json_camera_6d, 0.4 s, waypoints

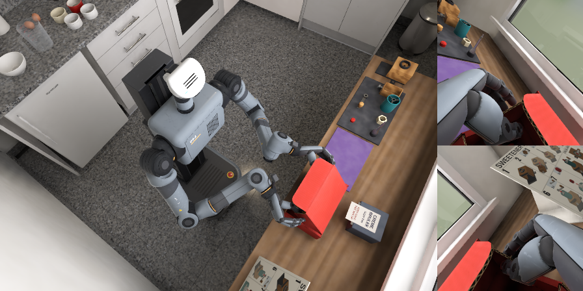R 310 271 1007, 95 29 6, -26 91 -31, 0, tips 17 38 123, 24 53 125, 6 54 124, -13 55 120. L 434 94 1076, 52 84 -14, -84 47 -27, 29, tips 17 -25 123, 26 -70 125, 6 -70 124, -15 -69 121. Base. Camera 1175, -6 -43 -90
{"right": {"position": [0.310, 0.271, 1.007], "rotation": [0.148, -0.282, -0.948, -0.258, 0.914, -0.312], "gripper": 0.000, "thumb": [0.017, 0.038, 0.123], "index": [0.024, 0.053, 0.125], "middle": [0.006, 0.054, 0.124], "ring": [-0.013, 0.055, 0.120]}, "left": {"position": [0.434, 0.094, 1.076], "rotation": [0.158, -0.258, -0.953, -0.840, 0.473, -0.267], "gripper": 0.029, "thumb": [0.017, -0.025, 0.123], "index": [0.026, -0.070, 0.125], "middle": [0.006, -0.070, 0.124], "ring": [-0.015, -0.069, 0.121]}, "base": [0.000, 0.000, 0.000]}

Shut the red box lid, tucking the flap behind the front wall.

{"right": {"position": [0.312, 0.272, 1.011], "rotation": [0.163, -0.276, -0.947, -0.242, 0.920, -0.310], "gripper": 0.000, "thumb": [0.020, 0.055, 0.115], "index": [0.023, 0.038, 0.118], "middle": [0.006, 0.046, 0.120], "ring": [-0.014, 0.055, 0.120]}, "left": {"position": [0.429, 0.065, 1.079], "rotation": [0.199, -0.213, -0.957, -0.889, 0.372, -0.268], "gripper": 0.081, "thumb": [0.017, 0.004, 0.124], "index": [0.029, -0.097, 0.125], "middle": [0.006, -0.097, 0.125], "ring": [-0.016, -0.093, 0.121]}, "base": [0.000, 0.000, 0.001]}
